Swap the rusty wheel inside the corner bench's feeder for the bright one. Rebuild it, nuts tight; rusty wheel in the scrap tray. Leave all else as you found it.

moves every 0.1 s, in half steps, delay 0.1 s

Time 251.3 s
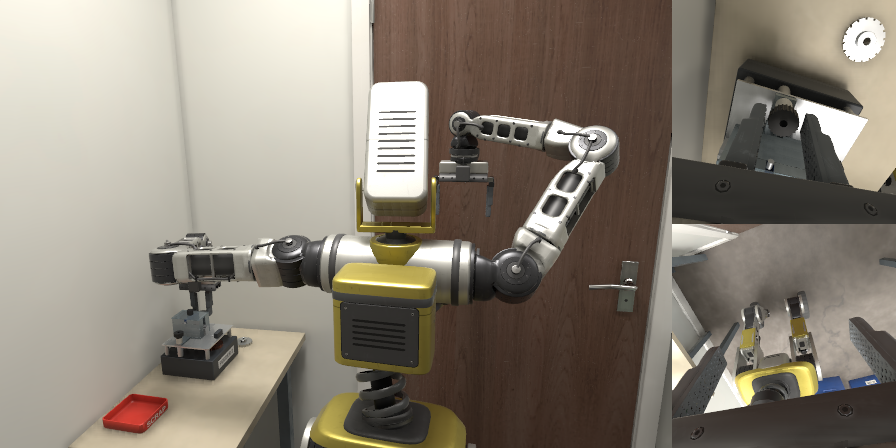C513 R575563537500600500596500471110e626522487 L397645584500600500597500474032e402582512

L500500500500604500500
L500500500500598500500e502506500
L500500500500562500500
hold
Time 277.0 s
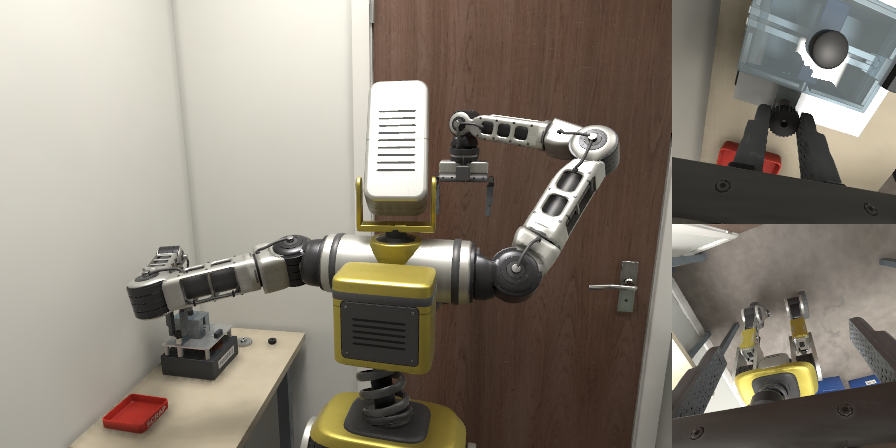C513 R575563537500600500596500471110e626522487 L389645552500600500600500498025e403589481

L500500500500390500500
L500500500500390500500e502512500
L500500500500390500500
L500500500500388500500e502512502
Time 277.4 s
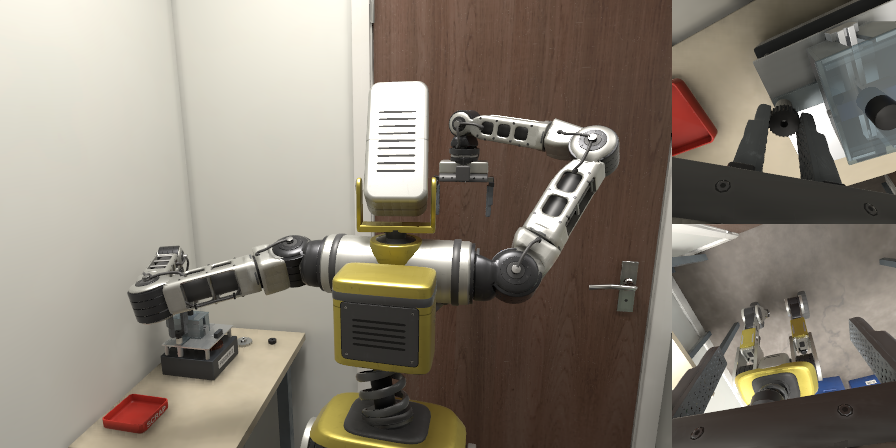C513 R575563537500600500596500471110e626522487 L389645552500600500561500579025e403591481

L500500500500388500500
L500500500500390500500e502512504
L500500500500390500500e504518502
L500500500500388500500
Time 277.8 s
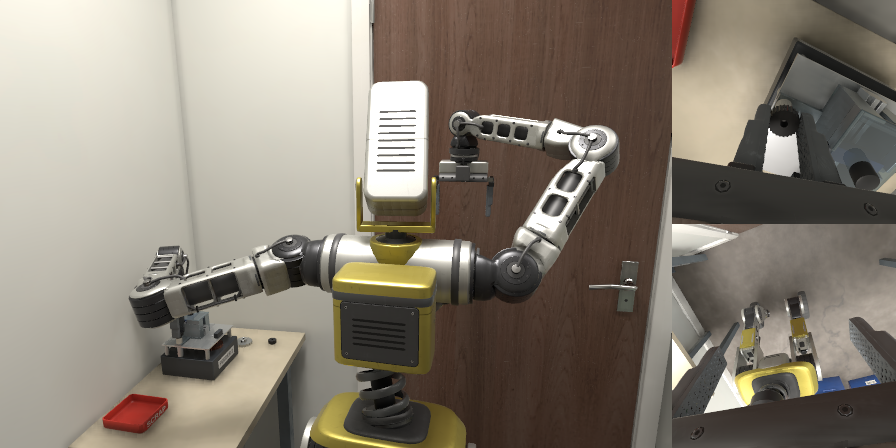C513 R575563537500600500596500471110e626522487 L389645552500600500482500598025e404594482

L500500500500390500500e502512502
L500500500500390500500
L500500500500388500500e504516504
L500500500500388500500
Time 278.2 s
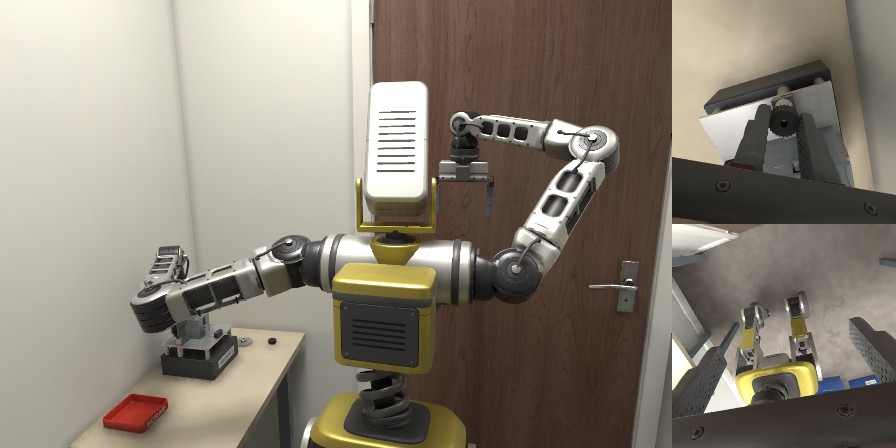C513 R575563537500600500596500471110e626522487 L388645552500600500421500561025e404596482

L500500500500398500500e504516504
L500500500500436500500
hold
hold
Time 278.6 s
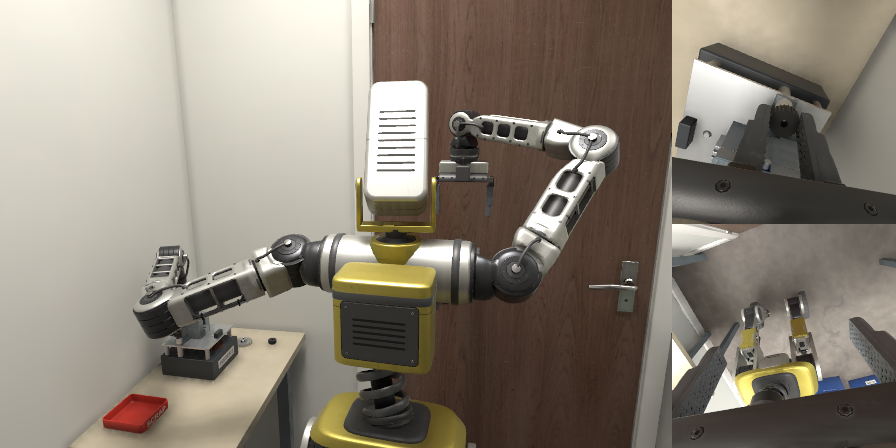C513 R575563537500600500596500471110e626522487 L388645552500600500400500506025e405599482

L500500500500500500500
L500500500500500500510
L500500500500500500507
L500500500500508500500
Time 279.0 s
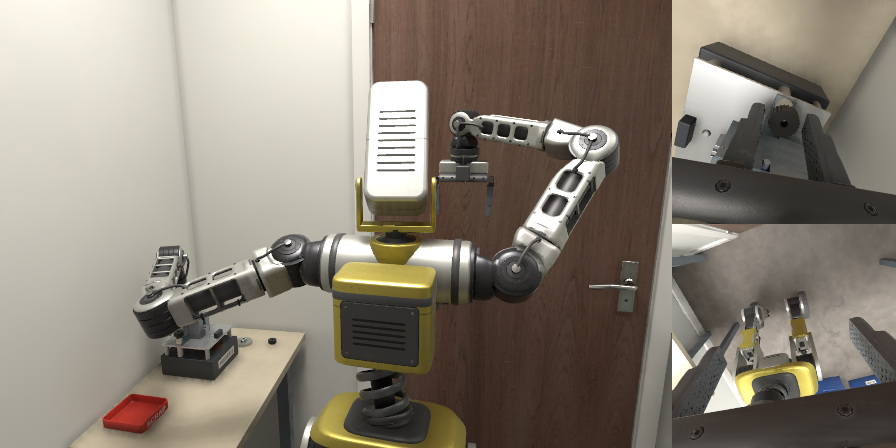C513 R575563537500600500596500471110e626522487 L388645552500600500400500506035e405599482

L500500500500546500500
L500498500500588500500e496488500
L500498500500606500500
L500500500500610500500e496486500
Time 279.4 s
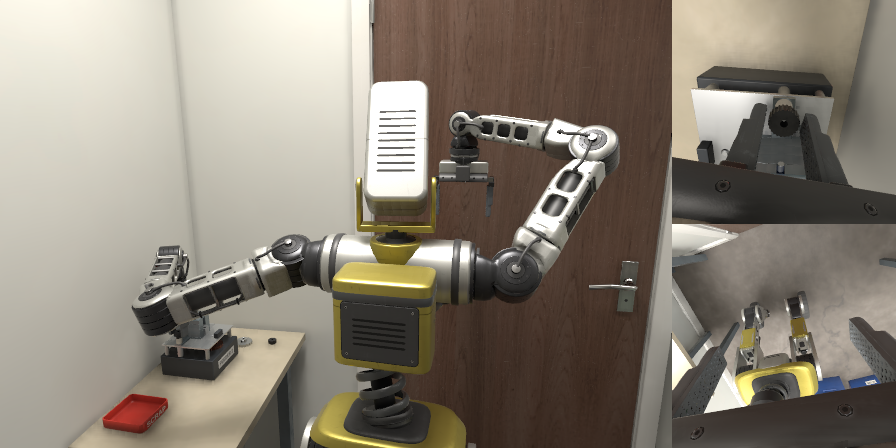C513 R575563537500600500596500471110e626522487 L389645552500600500418500557032e404597482

L500500500500612500500e498490498
L500500500500610500500
L500500500500610500500e498488496
L500500500500610500500
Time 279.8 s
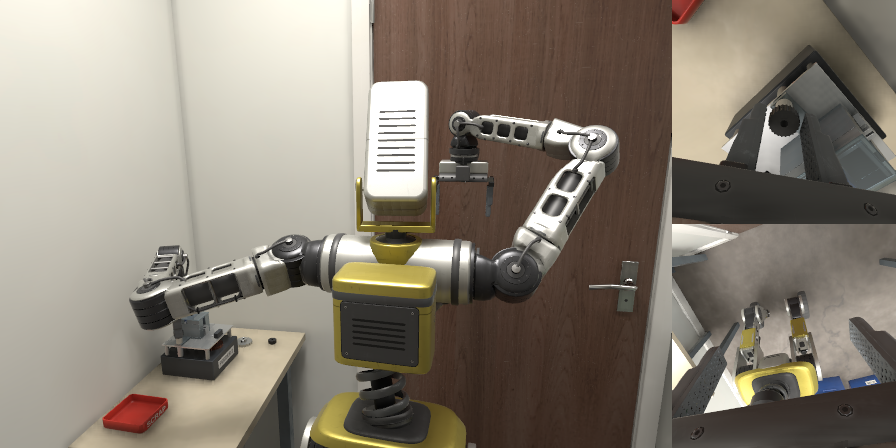C513 R575563537500600500596500471110e626522487 L389645552500600500487500599032e404594482

L500500500500610500500e498490500
L500500500500612500500
L500500500500612500500e498492500
L500500500500610500500
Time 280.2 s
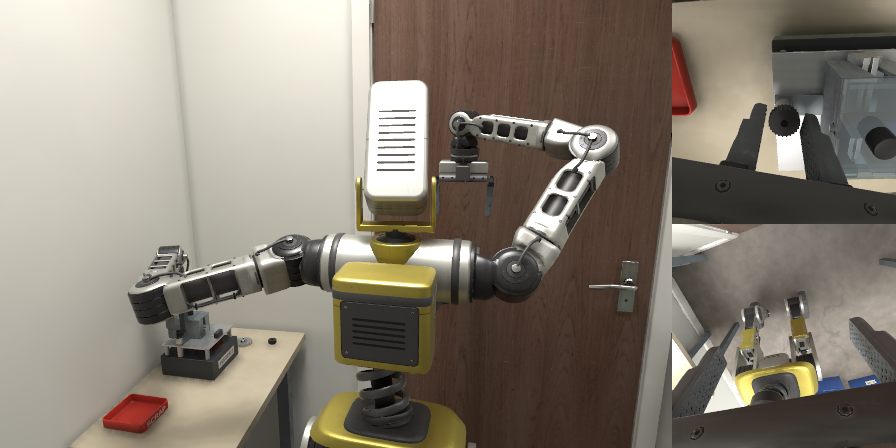C513 R575563537500600500596500471110e626522487 L388645552500600500557500582032e403591481

L500500500500610500500e498490500
L500500500500610500500e500496498
L500500502500610500500
L500500500500610500500e498490500
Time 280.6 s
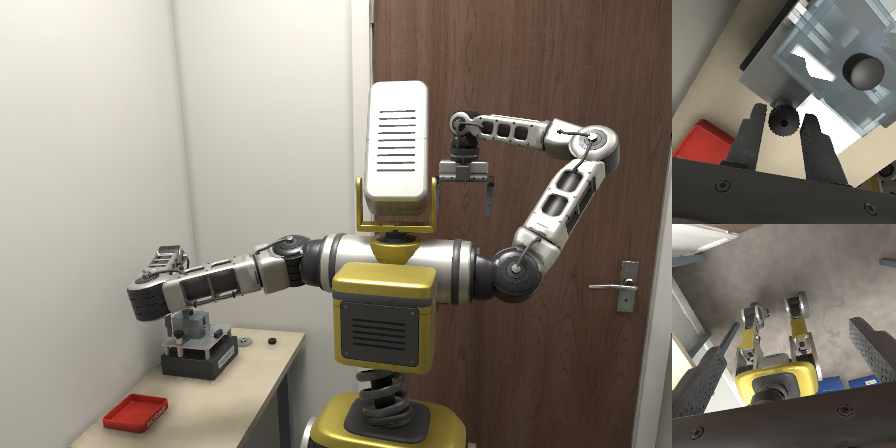C513 R575563537500600500596500471110e626522487 L389645552500600500600500503032e403589481

L500500500500612500500
L500500500500610500500e500494498
L500500500500610500500
L500500500500610500500e500496498
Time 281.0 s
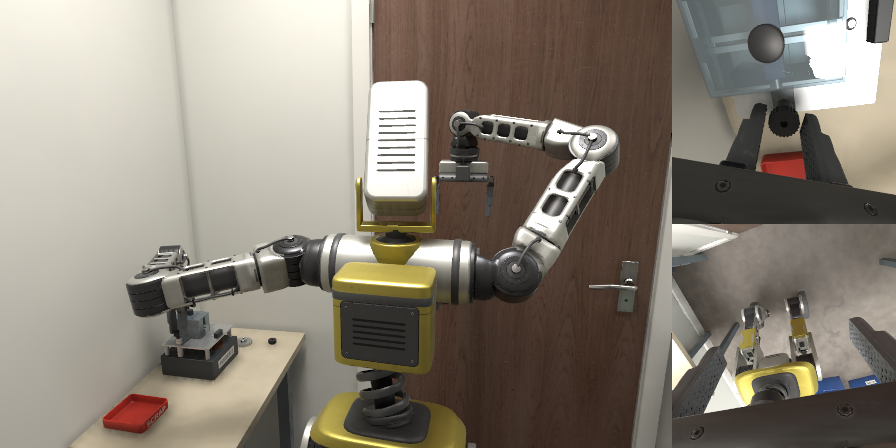C513 R575563537500600500596500471110e626522487 L389645552500600500576500435032e403588481

L500500500500610500500
L500500500500610500500e500496498
L500500500500612500500
L500500500500612500500e498496504
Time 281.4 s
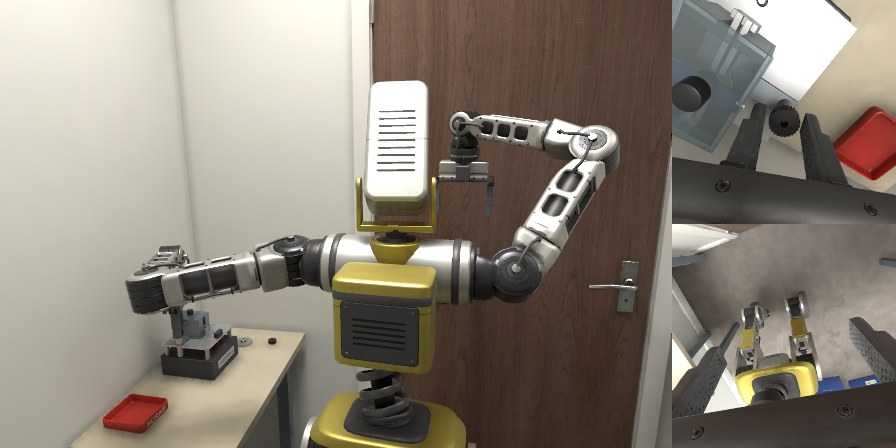C513 R575563537500600500596500471110e626522487 L389645552500600500503500400032e403586481

L500500500498610500500
L500500500498610500500e500498500
L500500500500610500500
L500500500500602500500e500496498
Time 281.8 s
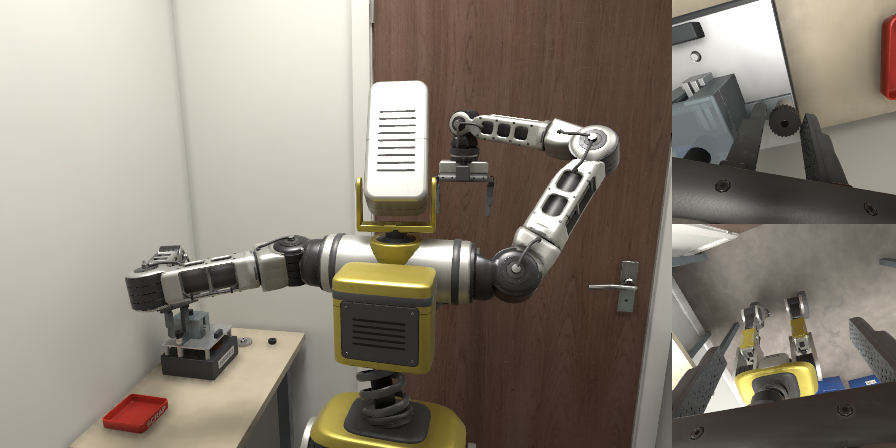C513 R575563537500600500596500471110e626522487 L389645552500600500428500431032e402585481

L500500500500564500500
L500500500500524500500
hold
L500500500500500500468
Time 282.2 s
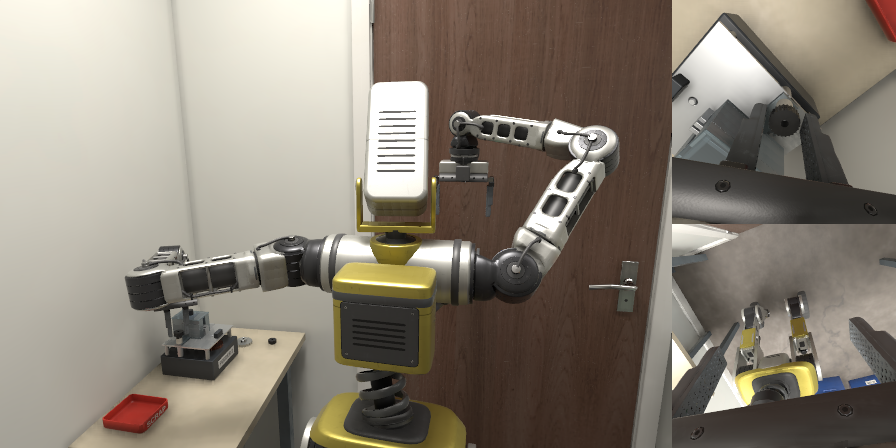C513 R575563537500600500596500471110e626522487 L389645552500600500407500464032e402584481

hold
hold
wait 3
L500500500500452500500
L500500500500406500500e500504502
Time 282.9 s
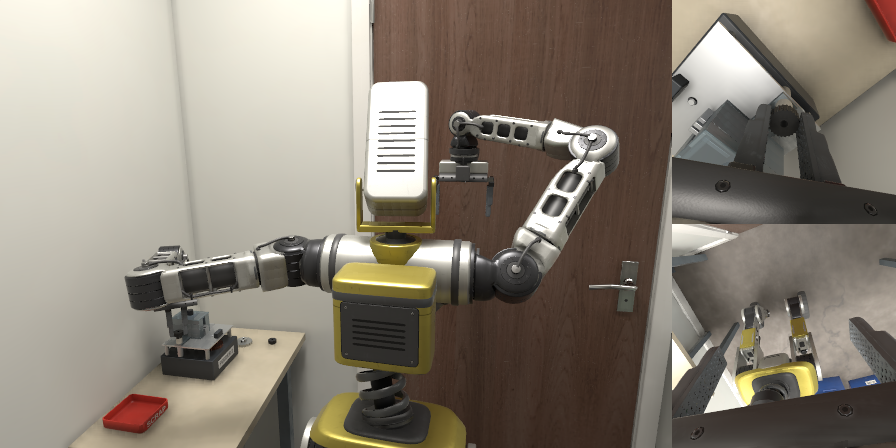C513 R575563537500600500596500471110e626522487 L389645552500600500407500464024e402584481

L500500500500392500500
L500500500500390500500e502512498
L500500500500388500500
L500500500500390500500e502510498
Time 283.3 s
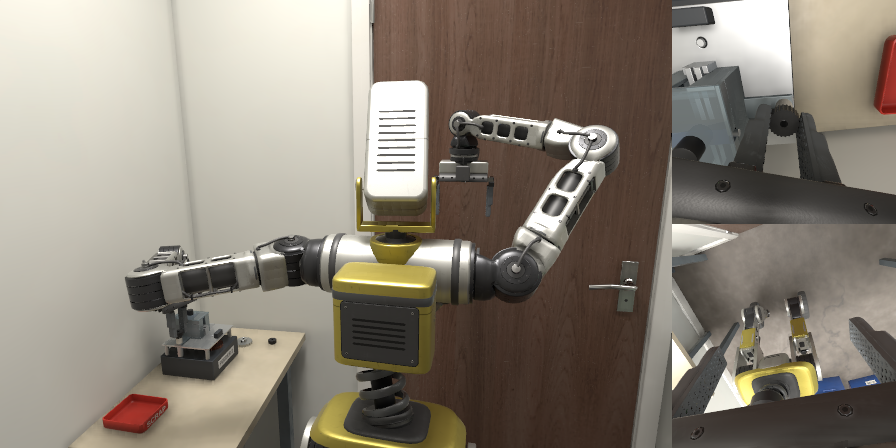C513 R575563537500600500596500471110e626522487 L389645552500600500467500406024e402586481

L500500500500390500500
L500500500500388500500e500504502
L500500500500388500500
L500500500502390500500e502510498
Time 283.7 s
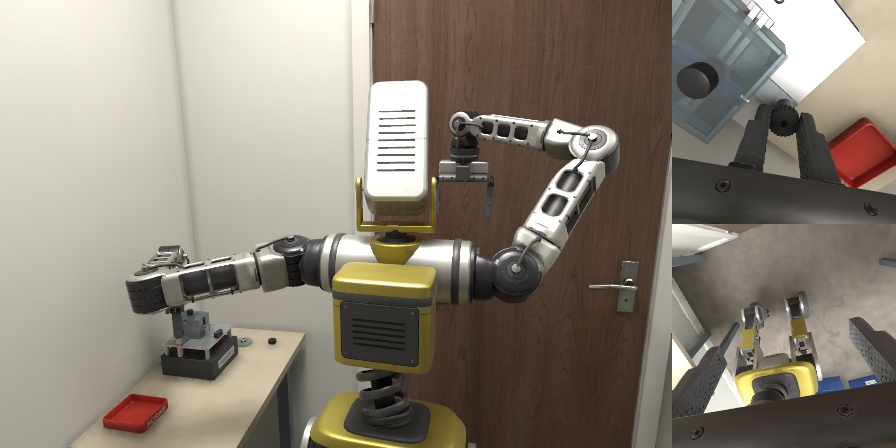C513 R575563537500600500596500471110e626522487 L389645552500600500548500412024e403587481

L500500500500390500500
L500500500500390500500e502512500
L500500500500390500500
L500498500500388500500e502510500
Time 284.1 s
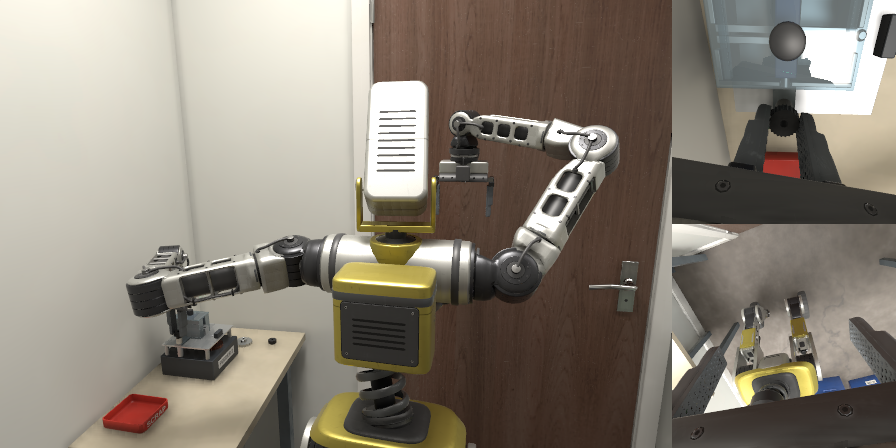C513 R575563537500600500596500471110e626522487 L389645552500600500594500466024e403588481

L500498500500388500500
L500498500500390500500e502510500
L500498500500390502500
L500498500500388500500e502512500
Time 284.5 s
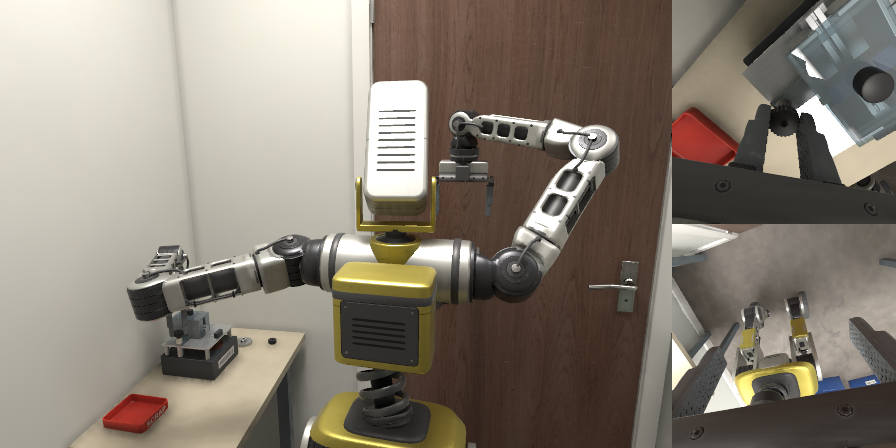C513 R575563537500600500596500471110e626522487 L389645552500600500583500556024e403590481

L500498500500390500500
L500498500500390500500e502514502
L500498500500390500500
L500498500500388500500e502512504
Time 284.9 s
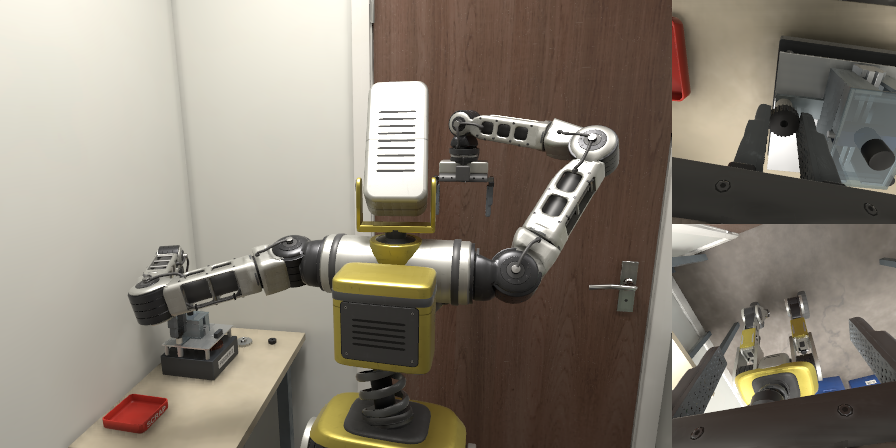C513 R575563537500600500596500471110e626522487 L388645552500600500524500597024e404593481

L500498500500388500500
L500498500500390500500e504514500
L500498500500390500500
L500498500500388500500e504518502
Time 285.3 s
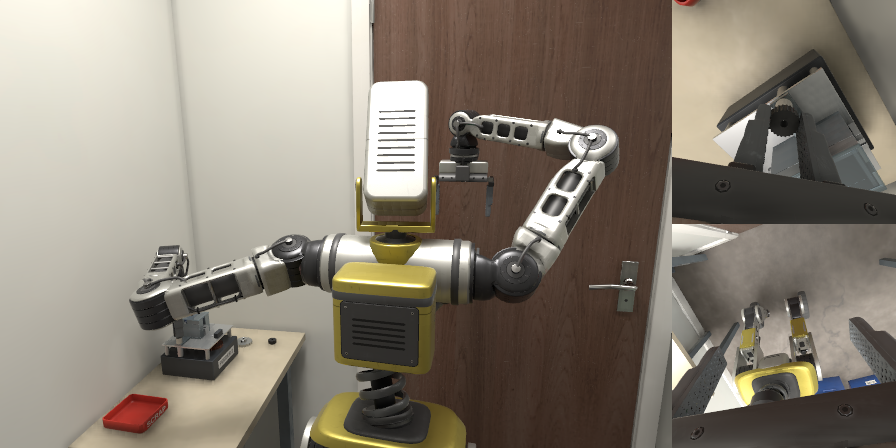C513 R575563537500600500596500471110e626522487 L388645552500600500436500576024e404596482

L500498500500390500500
L500498500500398500500e504516504
L500498500500436500500
L500498500500476500500
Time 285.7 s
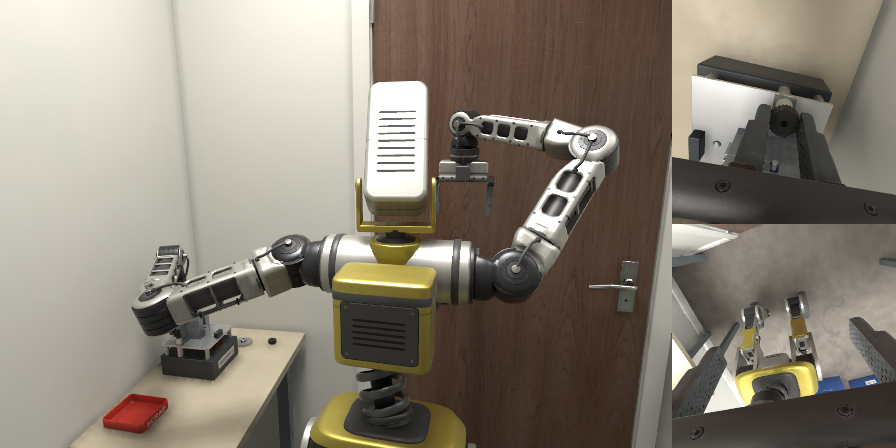C513 R575563537500600500596500471110e626522487 L388645552500600500401500510024e405599482

hold
hold
hold
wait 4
L500496500500500500510
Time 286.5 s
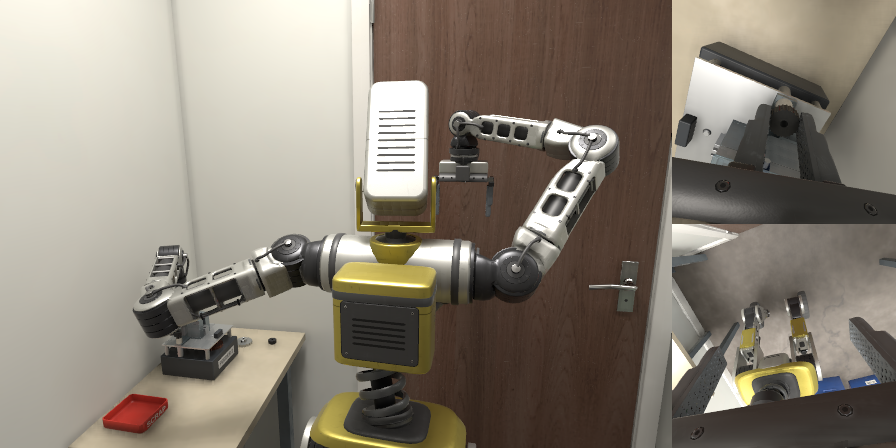C513 R575563537500600500596500471110e626522487 L388645552500600500400500506024e405599482

L500496500500500500508
hold
hold
L500502500500526500500
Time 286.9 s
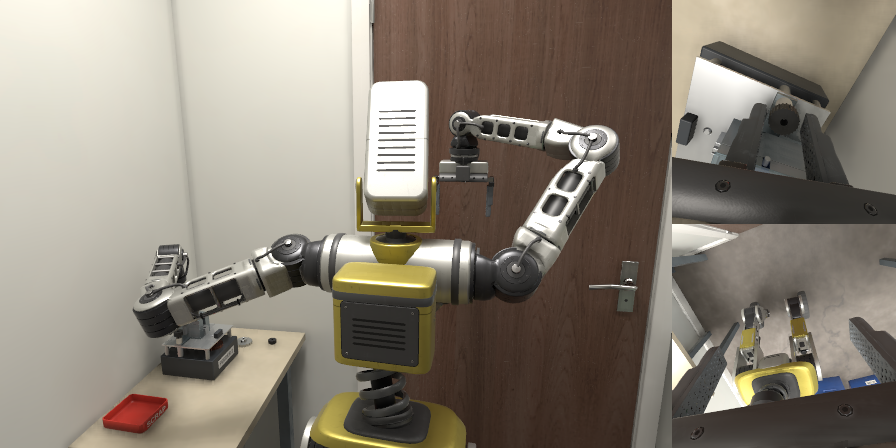C513 R575563537500600500596500471110e626522487 L388644552500600500400500505032e405599482

L500502500500570500500e498492498
L500500500500600500500
L500500500500608500500e496486498
L500500500500610500500
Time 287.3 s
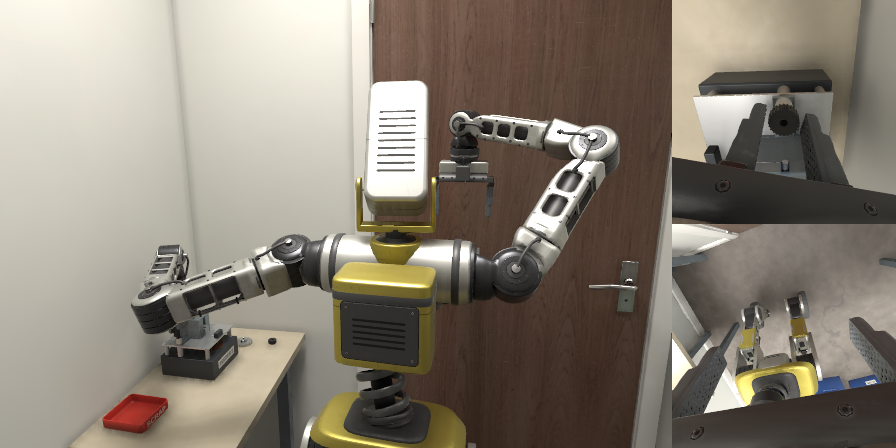C513 R575563537500600500596500471110e626522487 L388644552500600500424500565032e404596482

L500500500500612500500e498488498
L500500500500612500500
L500500500500610500500e498490498
L500500500500610500500
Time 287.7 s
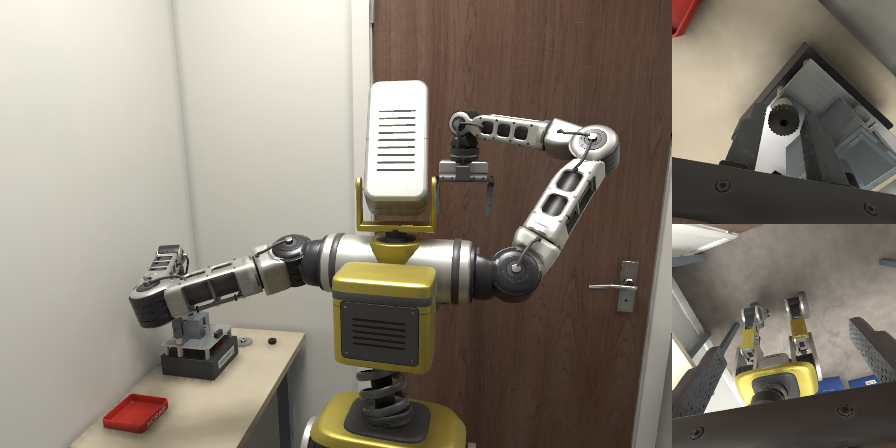C513 R575563537500600500596500471110e626522487 L388644552500600500488500599032e404593482

L500498500500610500500e498492500
L500500500500610500500
L500500500500610500500e500494496
L500500500500610500500
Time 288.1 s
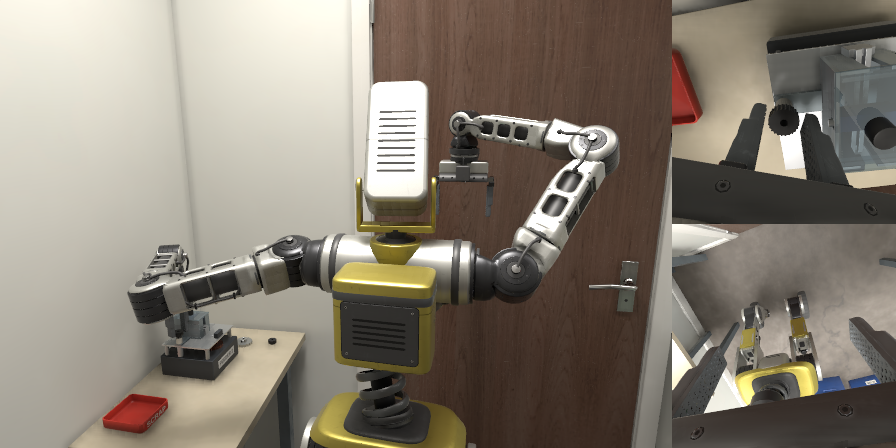C513 R575563537500600500596500471110e626522487 L388644552500600500565500576032e403591481

L500500500500612500500e500494496
L500500500500612500500
L500500500500610500500e500492496
L500500500500610500500
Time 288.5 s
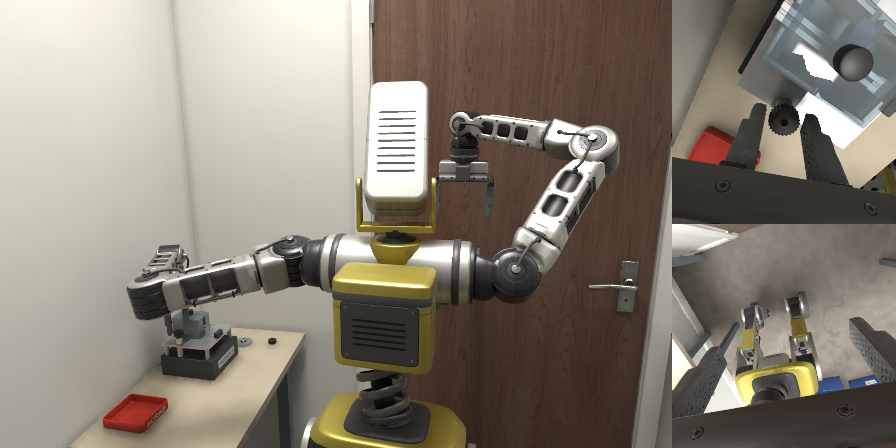C513 R575563537500600500596500471110e626522487 L388644552500600500600500492032e403589481

L500500500500610500500e500496498
L500500500500610500500
L500500500500610500500e500496498
L500500500500610500500
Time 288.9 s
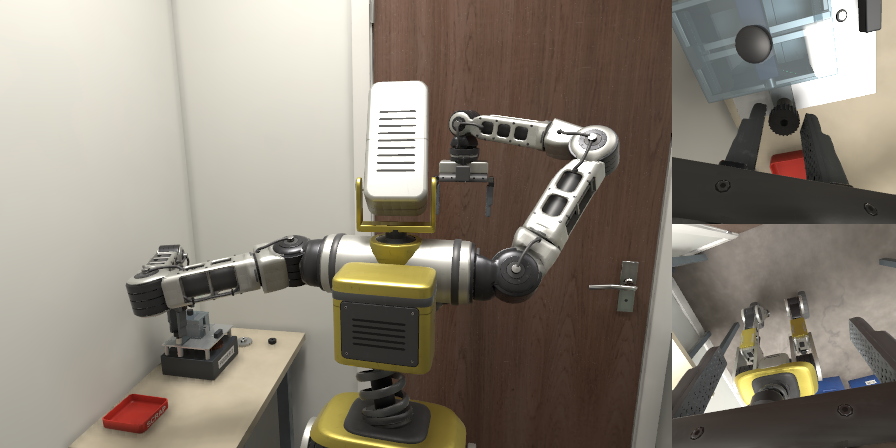C513 R575563537500600500596500471110e626522487 L388644552500600500569500428032e403587481

L500500500500610500500e498490502
L500500500500612500500e500496498
L500500500500612500500
L500500500500610500500e500494498
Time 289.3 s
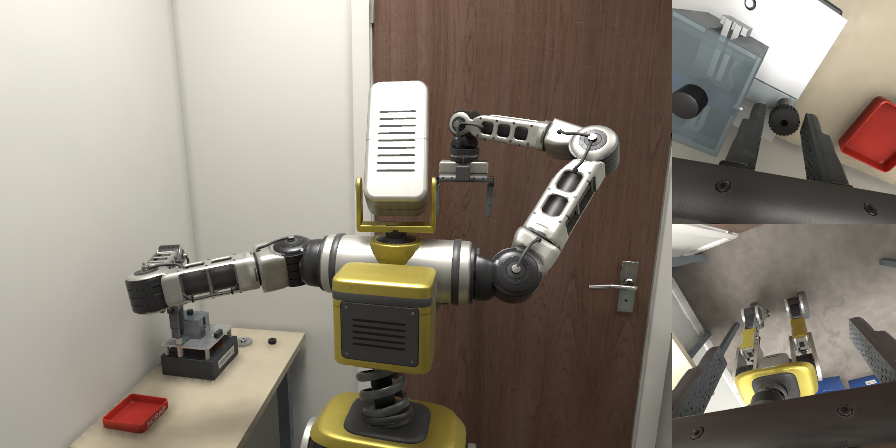C513 R575563537500600500596500471110e626522487 L389644552500600500482500402032e402585481

L500500500500610500500
L500500498498610500500e498496504
L500500500498610500500
L500500500500586500500e500498500
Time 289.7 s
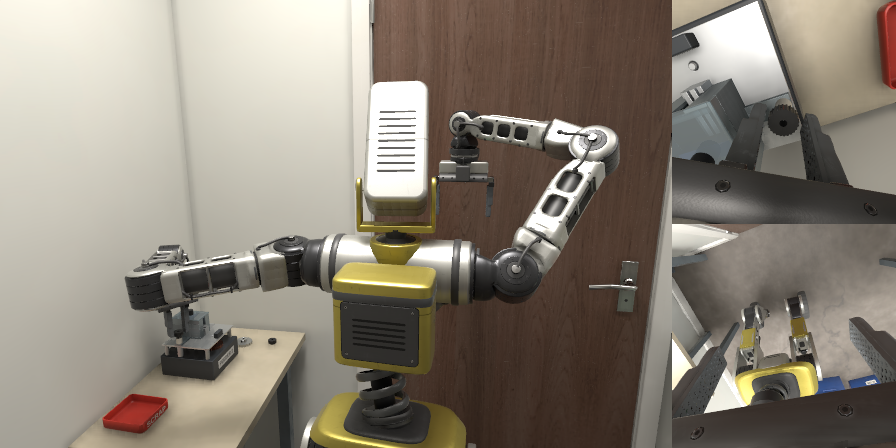C513 R575563537500600500596500471110e626522487 L389644552500600500421500439032e402584481

L500500500500542500500
hold
hold
L500500500500500500468
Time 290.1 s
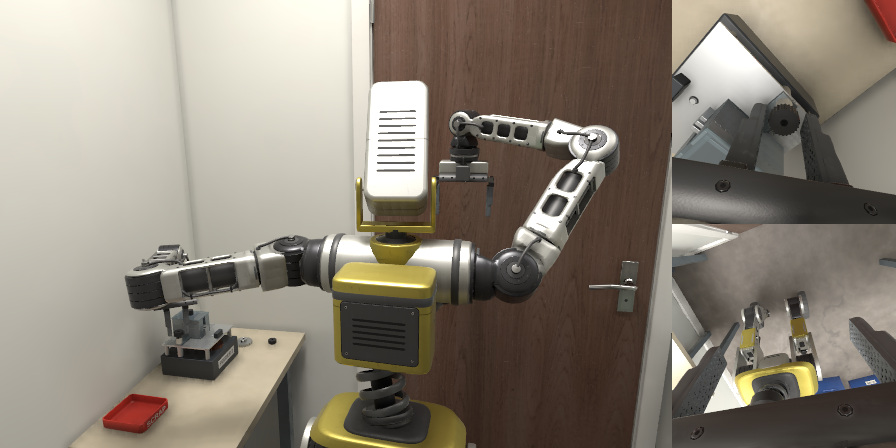C513 R575563537500600500596500471110e626522487 L389644552500600500407500464032e402584481

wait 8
L500502500
hold
hold
L500502500500456500500
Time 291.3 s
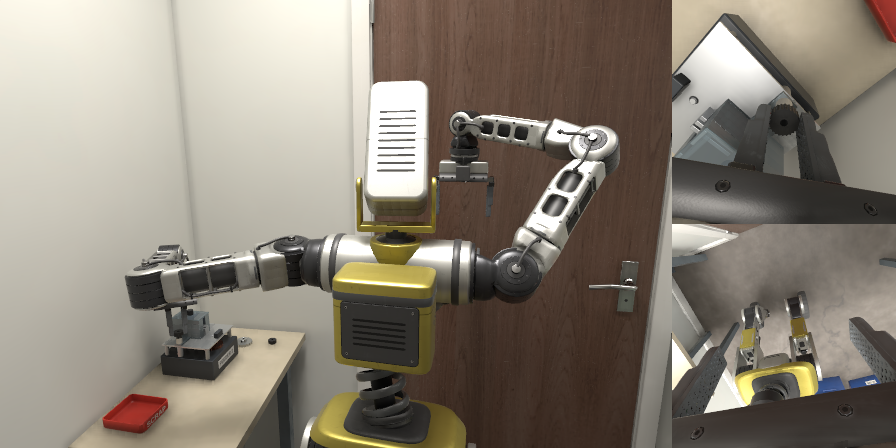C513 R575563537500600500596500471110e626522487 L389644552500600500407500464024e402584481

L500502500500412500500e502506496
L500502500500398500500
L500502500500398500500e500508502
L500502500500398500500
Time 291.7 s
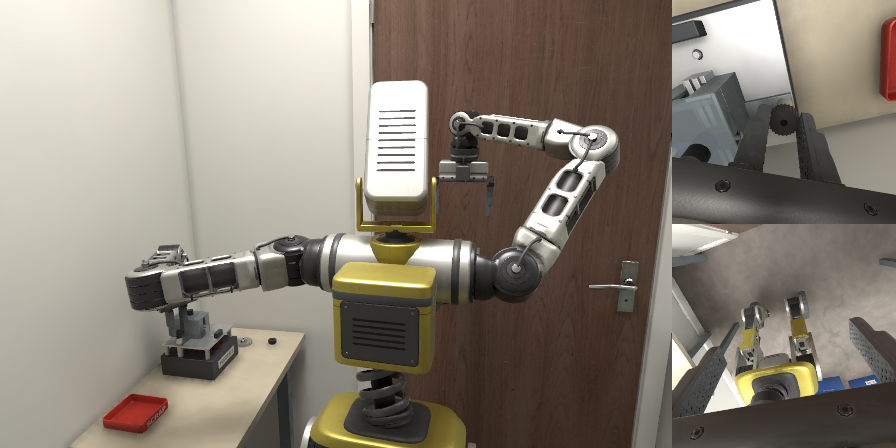C513 R575563537500600500596500471110e626522487 L389644552500600500452500412024e402585481

L500502500500396500500e502510498
L500502500500396500500
L500502500500396500500e500504502
L500500500500396500500e500506502
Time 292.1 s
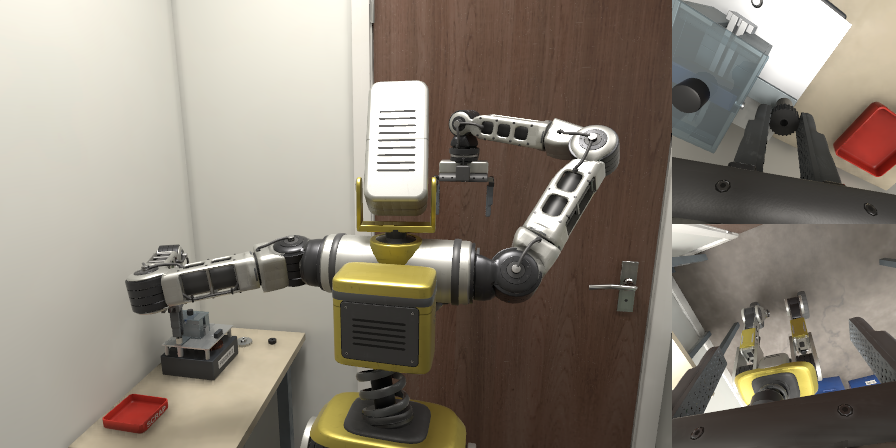C513 R575563537500600500596500471110e626522487 L389644552500600500528500404024e402586481

L500500500500398500500e502510498
L500500500500398500500
L500500500500396500500e500508504
L500500500500396500500
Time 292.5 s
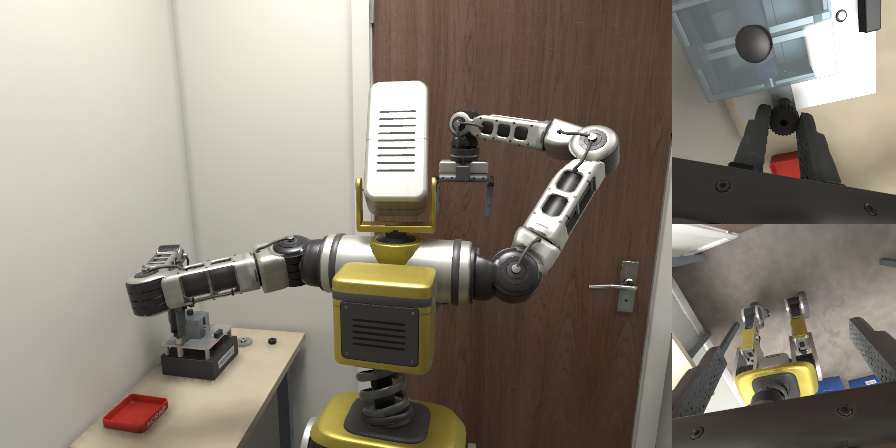C513 R575563537500600500596500471110e626522487 L389644552500600500587500451024e403588481

L500500500500398500500e502510500
L500500500500398500500
L500500500500396500500e502510500
L500500500500396500500
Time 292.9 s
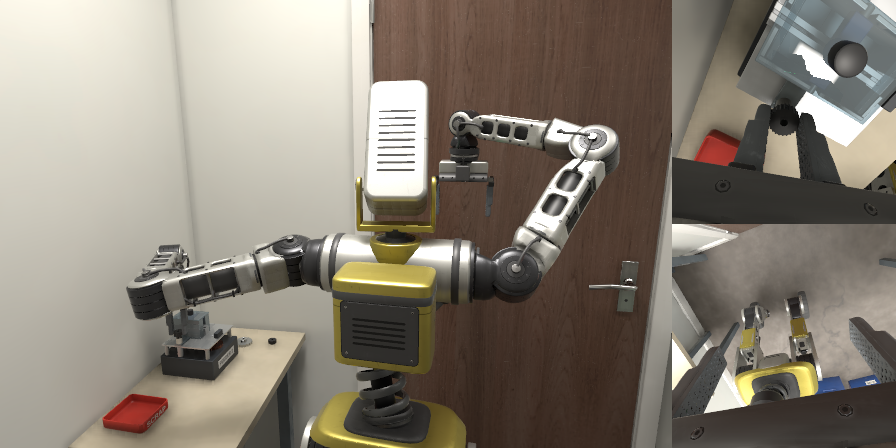C513 R575563537500600500596500471110e626522487 L389644552500600500596500527024e403590481

L500500500500396500500e502512500
L500500500500398500500
L500500500500398500500e502510500
L500500500500396500500
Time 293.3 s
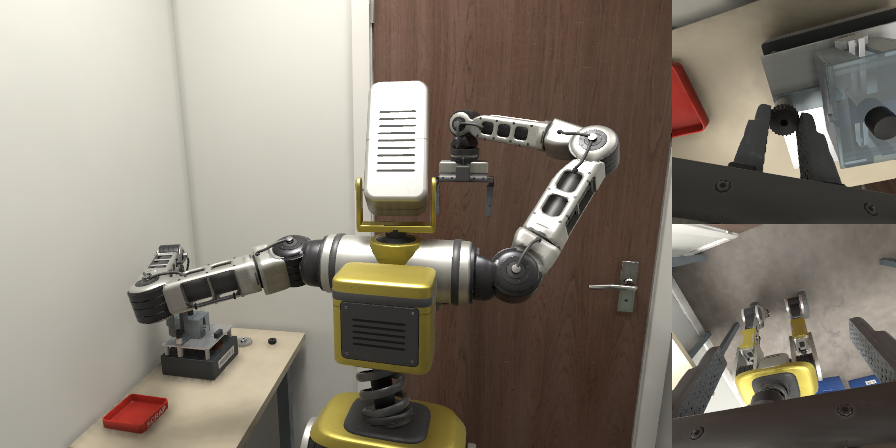C513 R575563537500600500596500471110e626522487 L389644552500600500558500581024e403591481

L500500500500404500500e502510500
L500500500500440500500
hold
hold
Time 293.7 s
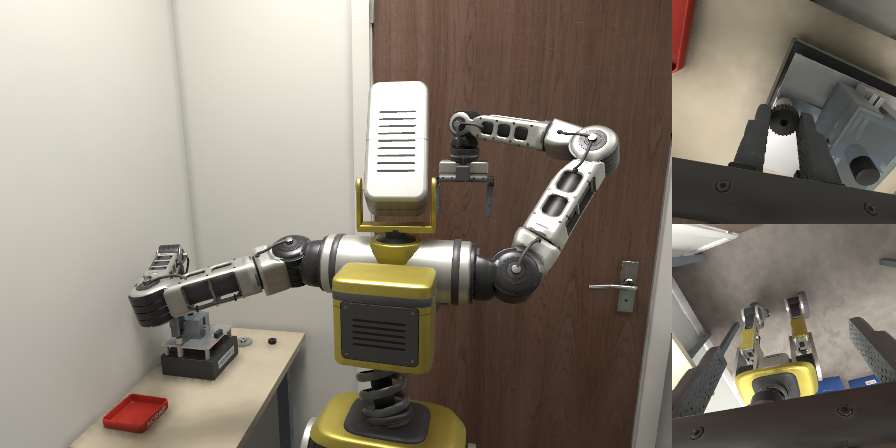C513 R575563537500600500596500471110e626522487 L388644552500600500506500600024e404593482

hold
L500496500
L500492500
hold
hold
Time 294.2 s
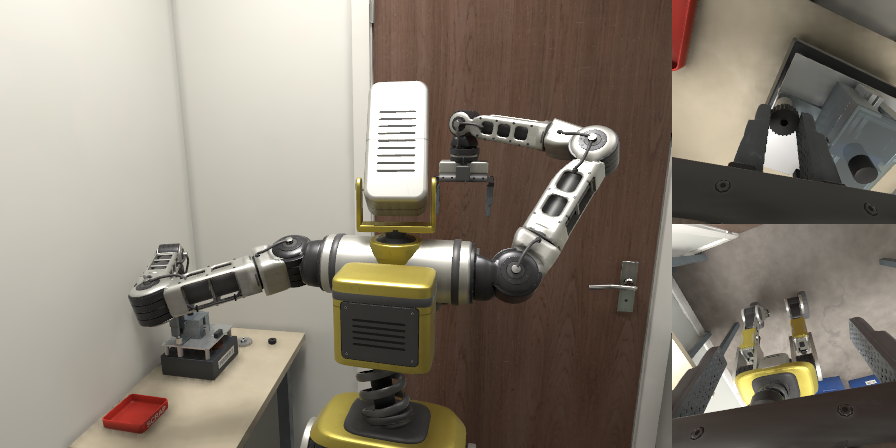C513 R575563537500600500596500471110e626522487 L388643552500600500506500600024e404593482

hold
L500490500
L502476502
L509456505500506500500
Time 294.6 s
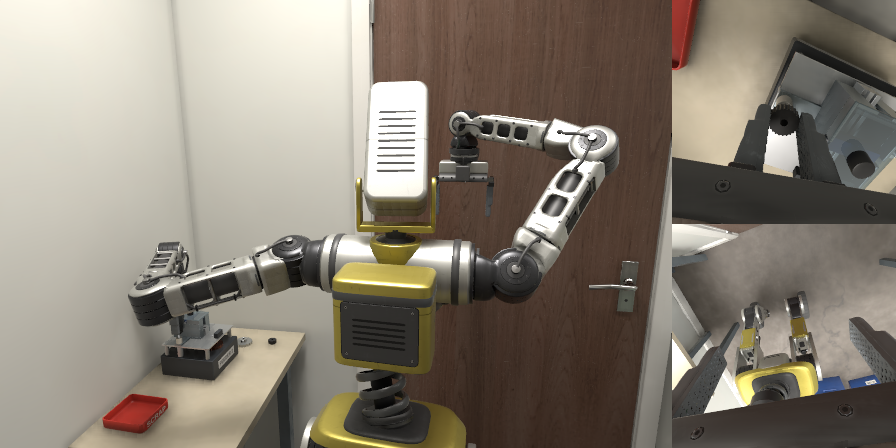C513 R575563537500600500596500471110e626522487 L389641552500600500506500600024e403592482

L519442512500512500500e493474511
L545446528500518500500e490466523
L568466541500522500500e489464535
L581500548500522500500
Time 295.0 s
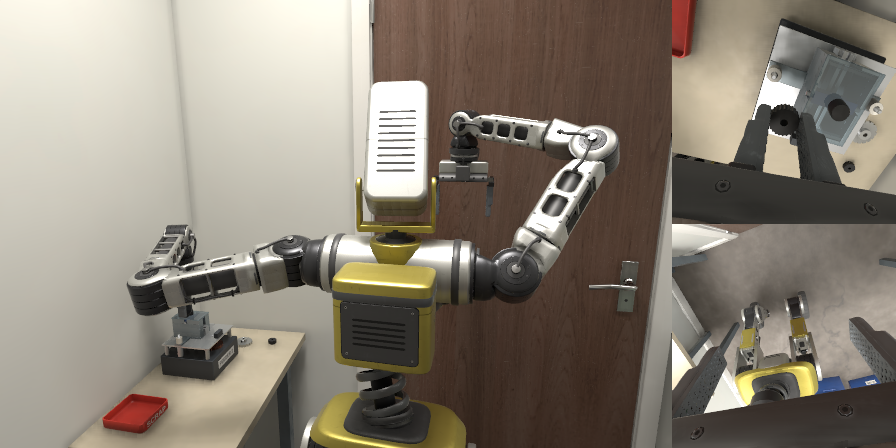C513 R575563537500600500596500471110e626522487 L398630558500600500519500598024e402585486

L581530550500522500500
L577550549500522498500
L573560545500522498500
L570566541502520500500
